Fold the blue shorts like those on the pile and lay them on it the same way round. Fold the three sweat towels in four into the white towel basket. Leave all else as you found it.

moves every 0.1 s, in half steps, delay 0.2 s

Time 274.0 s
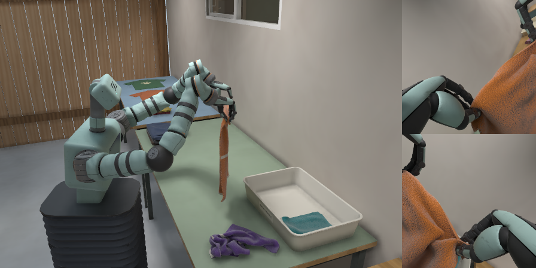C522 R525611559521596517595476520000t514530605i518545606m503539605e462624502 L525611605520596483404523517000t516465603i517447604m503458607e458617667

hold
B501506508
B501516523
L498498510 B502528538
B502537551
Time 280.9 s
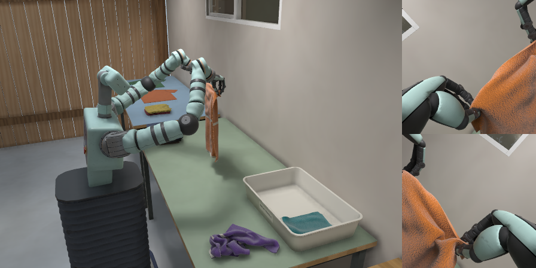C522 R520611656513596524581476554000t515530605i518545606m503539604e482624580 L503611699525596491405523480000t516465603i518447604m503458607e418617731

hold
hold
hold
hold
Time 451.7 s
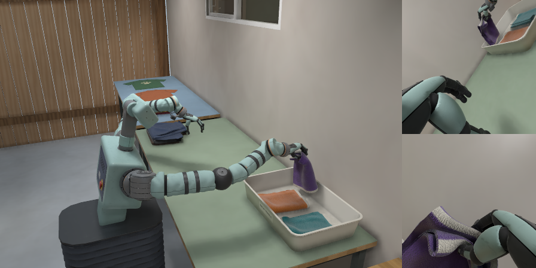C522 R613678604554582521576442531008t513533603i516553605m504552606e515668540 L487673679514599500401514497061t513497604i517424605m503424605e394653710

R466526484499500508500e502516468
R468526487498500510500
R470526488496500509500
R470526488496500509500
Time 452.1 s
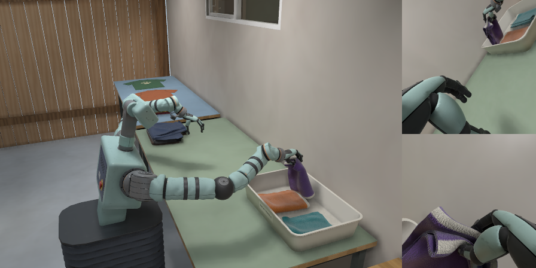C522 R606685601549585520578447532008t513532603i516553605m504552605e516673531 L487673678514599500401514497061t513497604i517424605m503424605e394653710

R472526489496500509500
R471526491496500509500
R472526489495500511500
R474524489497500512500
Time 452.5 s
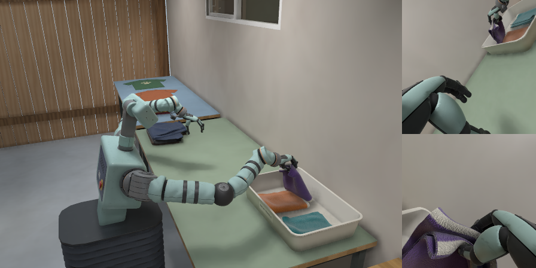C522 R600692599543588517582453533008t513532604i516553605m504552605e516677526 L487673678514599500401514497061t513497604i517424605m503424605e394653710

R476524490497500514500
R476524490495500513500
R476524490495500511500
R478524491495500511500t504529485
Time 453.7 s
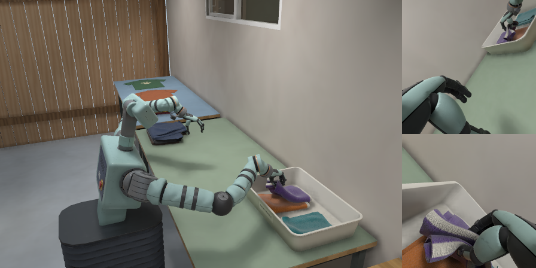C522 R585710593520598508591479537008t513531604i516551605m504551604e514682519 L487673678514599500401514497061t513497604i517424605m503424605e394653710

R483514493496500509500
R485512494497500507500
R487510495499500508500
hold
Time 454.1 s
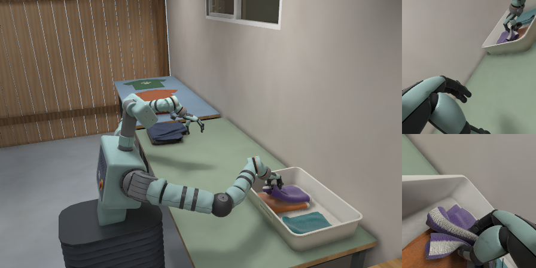C522 R582714592513599505592486537008t513530604i516551604m504550604e514683518 L487673678514599500401514497061t513497604i517424605m503424605e394653710

R497498497499500502500
hold
hold
R494502498499500502500
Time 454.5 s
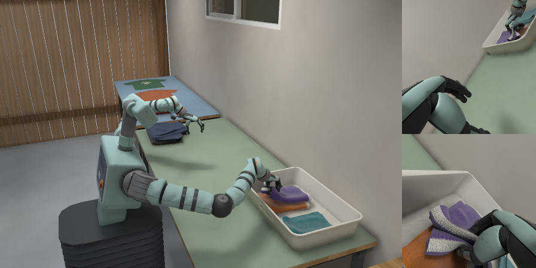C522 R580716591510599504592490537007t513530604i516551604m504550604e514684518 L487673678514599500401514497061t513497604i517424605m503424605e394653710

R491506496498500506500
R491508496497500507500
R491508496498500506500
R493504497
hold
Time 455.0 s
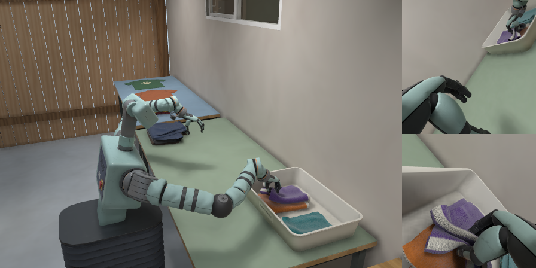C522 R579718591506600502592493538007t513530604i516551604m504550604e514684518 L487673678514599500401514497061t513497604i517424605m503424605e394653710

hold
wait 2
R496496498t503525488i501486495m500494498e503494503
R494496498t501504498i501503501m499508501
R495496496t500478501i501522502m499524502
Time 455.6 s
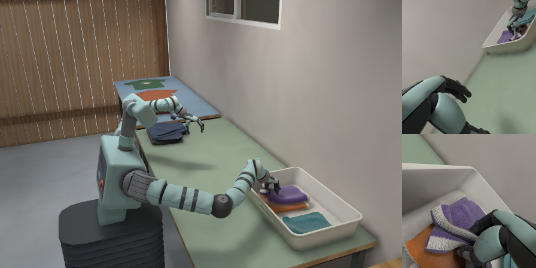C522 R578719590505600502593494538007t513530604i516551604m504550604e514684518 L487673678514599500401514497061t513497604i517424605m503424605e394653710

R495496496t499469500i500528501m500528501
R495496496t499466498i500528498m500524499
R495496496t500481498i500514498m500512498
R494496498t500493499i500504499m500504499
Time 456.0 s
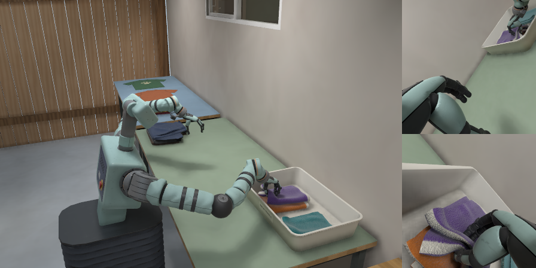C522 R578718590505600502592494538039t513516606i518567607m503569607e514684517 L487673678514599500401514497061t513497604i517424605m503424605e394653710

R494496498
R494496498t500501501
R494496498
R495496496t500501500
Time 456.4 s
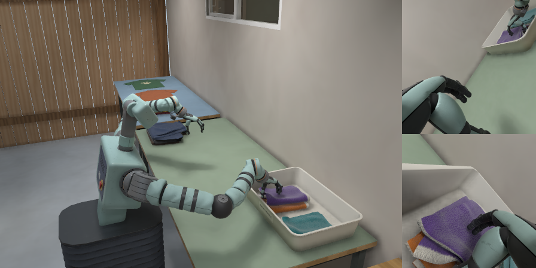C522 R577718590505600502593494538070t513497604i518581605m503580605e514684516 L487673678514599500401514497061t513497604i517424605m503424605e394653710

R495496496
R494496498
R494496498
R494496498
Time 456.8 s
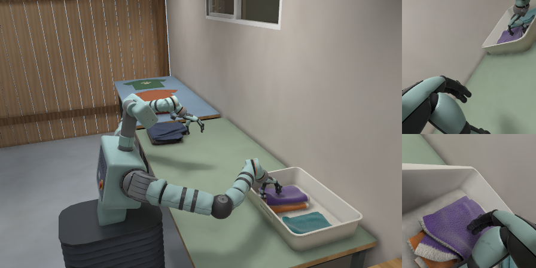C522 R576718589505600502593494538069t513499605i518580605m503580605e514684516 L487673678514599500401514497061t513497604i517424605m503424605e394653710

R495496496
R495496496
R497494497
R499482497
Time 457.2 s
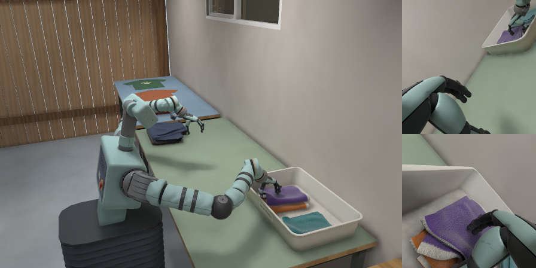C522 R575718589505600502592494538069t513499604i518580605m503580605e514684515 L487673678514599500401514497061t513497604i517424605m503424605e394653710

R498468499
R498458499
R498450499
R496446498
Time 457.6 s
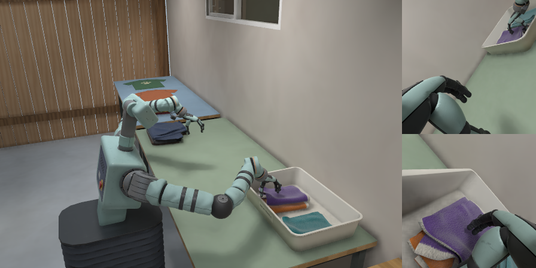C522 R575715589505600502593495538069t513499604i518580605m503580605e514682515 L487673678514599500401514497061t513497604i517424605m503424605e394653710

R494444498
R493442497
R491442494
R490446494
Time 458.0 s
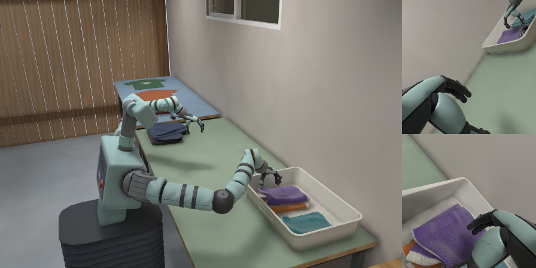C522 R575704589505600502592494538069t513499604i518580605m503580605e515677515 L487673678514599500401514497061t513497604i517424605m503424605e394653710

R489452495
R489456495
R490464494
R493478495
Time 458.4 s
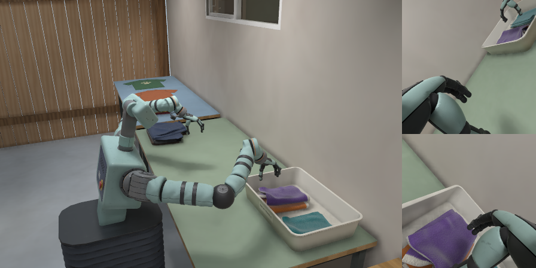C522 R573692588505600502592494538069t513499604i518580605m503580605e515671515 L487673678514599500401514497061t513497604i517424605m503424605e394653710

hold
hold
R483492493500502500500t500498500i500502500m500502500 Lt500502500i500498500m500498500
R465486486500504500500t500492499i500505500m500507500 Lt500508500i500493500m500492500
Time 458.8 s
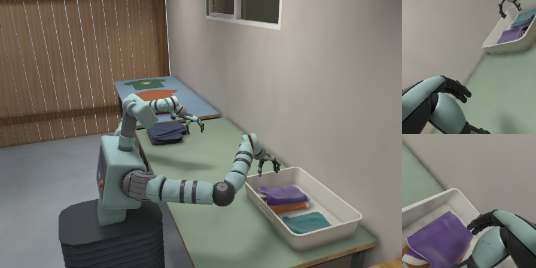C522 R572688588505600502593494538069t513499604i518580605m503580605e515669515 L487673678514599500401514497061t513497604i517424605m503424605e394653710

R454480481500506500500t500491499i500506500m500509500 Lt500512499i500491500m500487500
R446478478501508503500 Lt500511499i500492500m500488500
R443476477501508503500i500504499
R440476473499506502500 Li500496499
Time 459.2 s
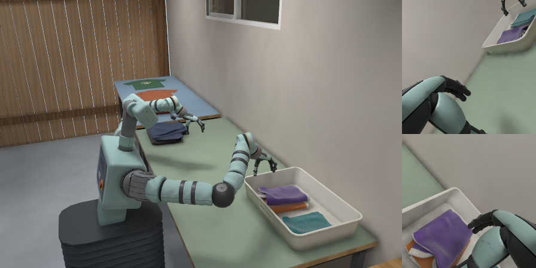C522 R566686585506600502594494535080t513492604i518585605m503586605e515667510 L487673678514599500401514497074t513504604i517418605m503418606e394653710

R436474472499508502500
R433472473499508502500
R433472475499508502500
R435474474499508502500
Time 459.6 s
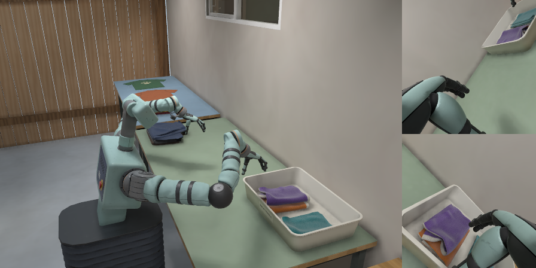C522 R553681580505600502596495529080t513489603i518588604m503589605e512662502 L487673678514599500401514497081t512510603i518412604m503410605e394653710

R441476476499506502500
R446476478499506502500
R452480480499506502500
R461484484
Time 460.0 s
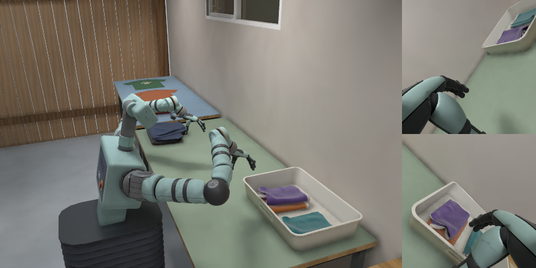C522 R539676574505600501597495524080t513489603i518589604m503589605e509654496 L487673678514599500401514497081t513510603i518411604m503410605e394653710

R478488491500502500500
R493494497500502500500
hold
hold
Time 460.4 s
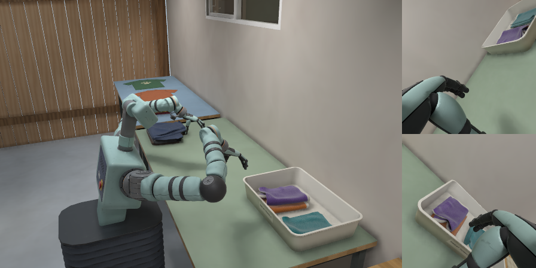C522 R531673571505600501598495521080t513489603i518589604m503589605e506649493 L487673678514599500401514497081t513510603i518411604m503410605e394653710

hold
hold
hold
hold
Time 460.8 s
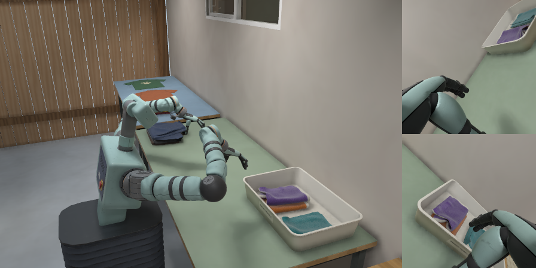C522 R531673571505600501598495520080t513489603i518589604m503589605e506649493 L487673678514599500401514497081t513510603i518411604m503410605e394653710

hold
hold
hold
hold
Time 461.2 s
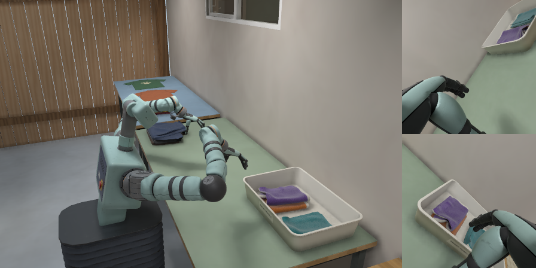C522 R531673571505600501598495520080t513489603i518589604m503589605e506649493 L487673678514599500401514497081t513510603i518411604m503410605e394653710

hold
hold
hold
hold
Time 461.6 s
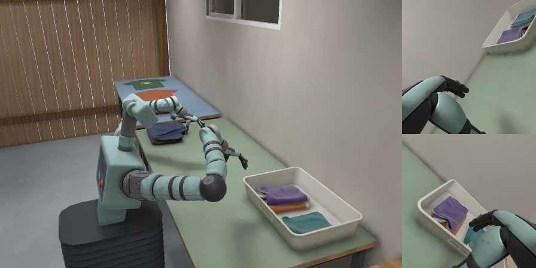C522 R531673571505600501598495520080t513489603i518589604m503589605e506649493 L487673678514599500401514497081t513510603i518411604m503410605e394653710

done
